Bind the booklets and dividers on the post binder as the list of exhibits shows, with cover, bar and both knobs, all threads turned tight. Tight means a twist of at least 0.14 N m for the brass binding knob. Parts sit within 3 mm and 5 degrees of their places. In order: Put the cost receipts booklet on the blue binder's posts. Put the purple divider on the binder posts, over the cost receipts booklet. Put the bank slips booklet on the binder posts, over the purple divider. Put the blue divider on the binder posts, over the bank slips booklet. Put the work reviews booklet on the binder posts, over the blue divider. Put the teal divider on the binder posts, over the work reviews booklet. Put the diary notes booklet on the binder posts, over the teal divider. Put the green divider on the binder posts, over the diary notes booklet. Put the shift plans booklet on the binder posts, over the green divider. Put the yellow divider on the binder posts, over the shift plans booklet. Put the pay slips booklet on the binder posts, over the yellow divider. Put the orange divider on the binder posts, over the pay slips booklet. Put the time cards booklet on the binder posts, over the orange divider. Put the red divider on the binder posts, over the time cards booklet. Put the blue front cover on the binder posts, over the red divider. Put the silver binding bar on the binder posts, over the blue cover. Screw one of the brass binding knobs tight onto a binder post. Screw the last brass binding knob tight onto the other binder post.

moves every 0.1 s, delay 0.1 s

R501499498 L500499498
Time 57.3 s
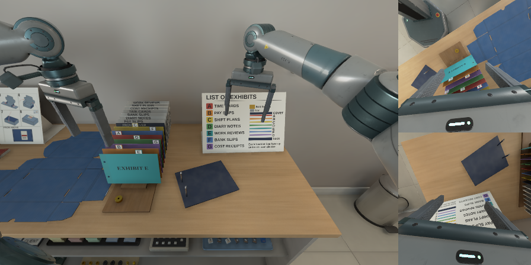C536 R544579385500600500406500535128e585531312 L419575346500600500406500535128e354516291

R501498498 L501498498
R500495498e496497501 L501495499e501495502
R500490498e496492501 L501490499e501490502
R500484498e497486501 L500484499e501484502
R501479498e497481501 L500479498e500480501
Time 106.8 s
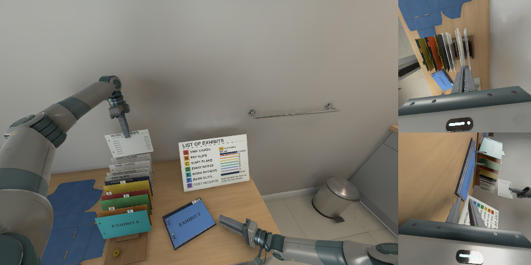C536 R528698346418522552478403507024e620615275 L413626406515597479484524596003e382568338

R471445496522497504500 L544503436482500484500
R464441495523497504500 L544503436482500484500
R463440495524497504500 L544502437482499484500
R463440494524497504500 L545501437482499484500
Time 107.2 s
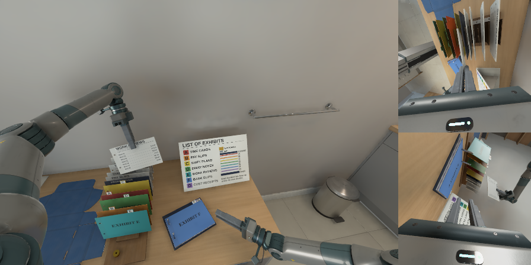C536 R518681345416507553482403484024e623617271 L426627388529588462489542590003e377572333

R463440493524497505500 L545501437482499485500
R463440493524497505500e489506505 L545501437482499485500e489513487
R462440493524497505500 L543500440483499485500
R462441493524497504500 L540500443484499485500
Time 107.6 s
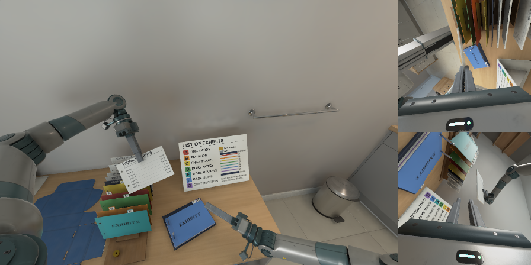C536 R505660343414488549487411457024e620619271 L441627367543573447497560580003e372576327

R464443493524497504500 L533499454487500488500
R466446493522497504500 L524499465490500491500
R473456493518497503500 L515499479494500494500
R480466495513498503500
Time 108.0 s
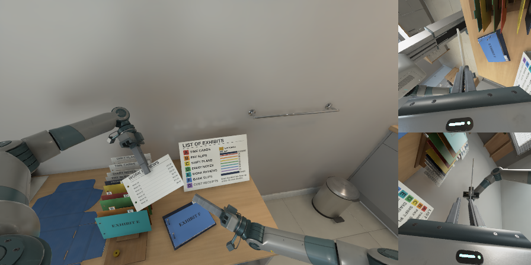C536 R493642342413472541493425435024e615620275 L450627354551560438505570572003e370579324

R489480496508499502500
hold
hold
hold
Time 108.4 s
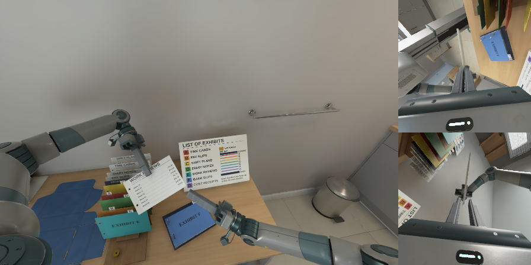C536 R490637341413468538495429429024e614621276 L451628354552559438506570571003e370579324

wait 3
L501499499
L501499499
hold
L500499499
hold
hold
R494497502
R487495505501500500500
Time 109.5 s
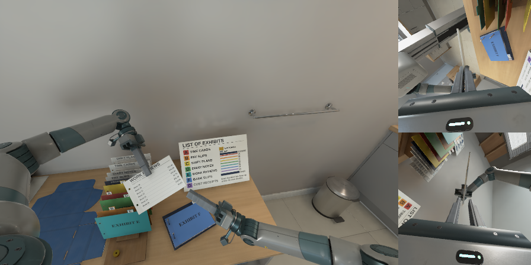C536 R489637341413468538495429430024e613621276 L451628354552559438506570571003e370579324

R479492509
R476491510
R477491509e481500513
R481492507e485500511
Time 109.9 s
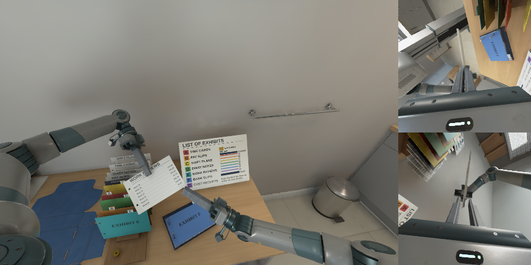C536 R483635344413468538495430429024e607622280 L451628354552559438506570571003e370579324

R489495504e490499508
Re495500504
R500498499
R500498498500501500476
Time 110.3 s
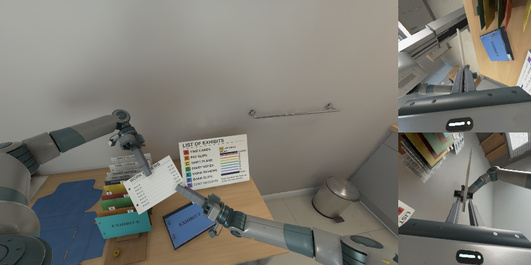C536 R479634346413468538495430429024e605622281 L451628354552558438506570571003e370579324

hold
R500499498
hold
L501499498500499500517
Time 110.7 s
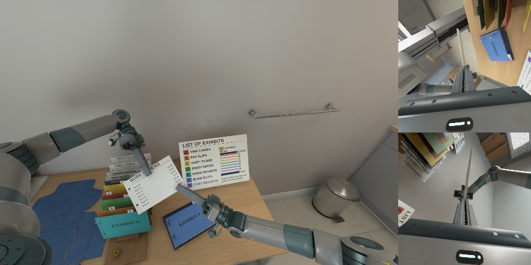C536 R479634346414468539494430429003e605622281 L451628354552558438506570571003e370579324

hold
hold
hold
R502499498 L499497500
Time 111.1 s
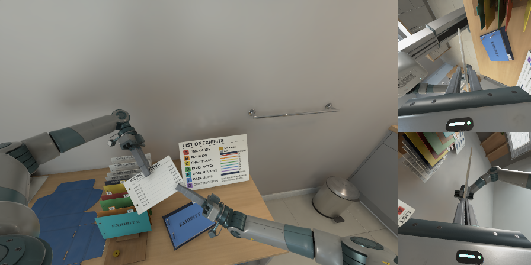C536 R479634346413468539494430429003e605622281 L451628354552558438505570571020e370579324

R508501495 L492489510
R516505493499500500500 L483481518501500501492
R522514493494500500500 L476487514504501504500
R525522496488500500500 L472501502508501509500
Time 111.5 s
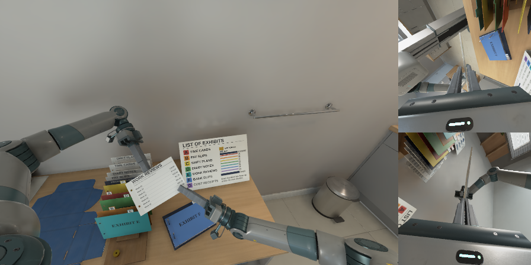C536 R483636345413470540493428431003e609622279 L446624358552560439505570572012e370578325

R527530497483501500500 L471517487512502513500
R530534498479502500500 L470527478515501516500
R532538498477502499500 L470532472516502517500
R533539499476502500500 L470534471517502517500
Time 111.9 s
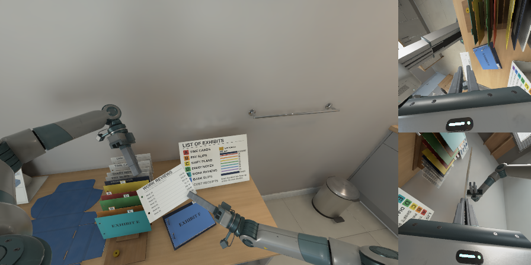C536 R492648344414480547492414449003e615621274 L436632353539576449495558582012e362572317

R533540499476502500500e517489495 L471534472516502517500
R532540499477502500500e515488497 L470534473516502517500
R533541499477502499500e514487499 L470533474516501517500
R531543499477501499500e510490500 L470534474516501517500
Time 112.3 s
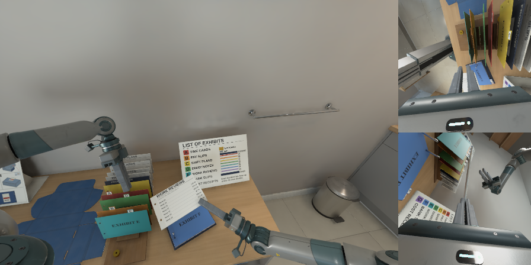C536 R503662345415495552491404475003e621618272 L425644344521591464487539591012e354566307

R526548498481501499500e501496503 L473539478515501515500
R518551498487501500500 L477543485512502513500
R509546498 L484541493508501508500
R504537499497500500500 L492533500504501504500
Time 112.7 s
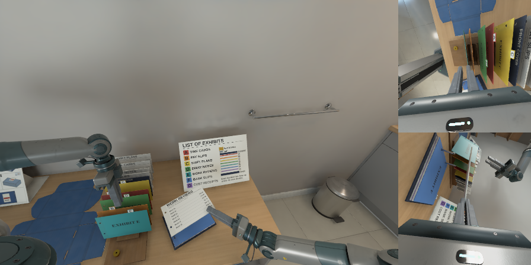C536 R511679345415505553490401493003e619619273 L417659339505597478484522596012e351564303

R501523500 L497520501
R501514499
R500506498
R501502498
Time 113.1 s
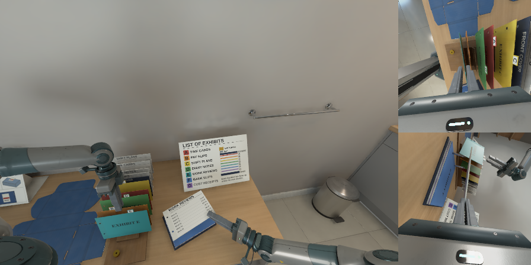C536 R511686344415506553490401494003e616621273 L416664339504598479483521596012e352565303

hold
hold
R500499499
hold
hold
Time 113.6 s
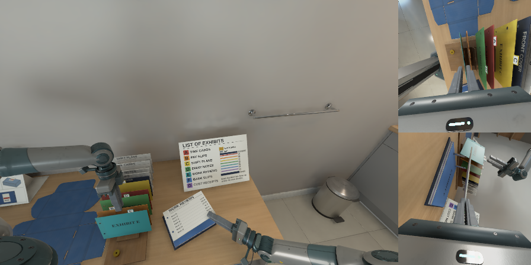C536 R511686345415506553489401494003e616621273 L416664339504598480484521596012e352565303

hold
hold
hold
L500499499
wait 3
R501500498 L501507497
R501503499 L501515495500500501500
R501507499501500500500 L501522493
